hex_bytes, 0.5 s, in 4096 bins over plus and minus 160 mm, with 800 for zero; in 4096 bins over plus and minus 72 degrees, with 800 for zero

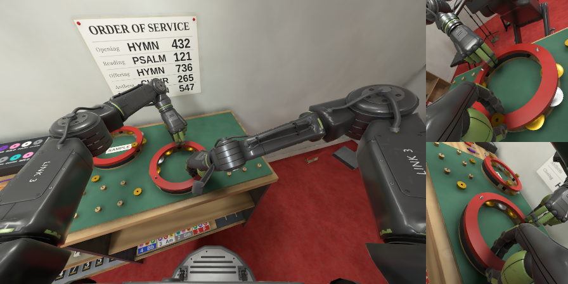R -51 460 271, 0 100 4, -80 -2 59, 21, tips 16 29 124, 23 66 125, 6 64 125, -10 43 56, -22 42 51. L -160 447 439, 0 100 0, -68 0 74, 18, tips 16 -31 124, 24 -62 124, 6 -66 125, -10 -42 56, -22 -41 51. Base. Head 0 46. Camera 517, 0 72 70, 100 0 0

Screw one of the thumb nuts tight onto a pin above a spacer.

7FB7FC800800800800EEA8008008008008008008008008008008008008008008007F98007E97FC80668BCF38018B18398077D58087FE7AE823800800800800800800800800800800800
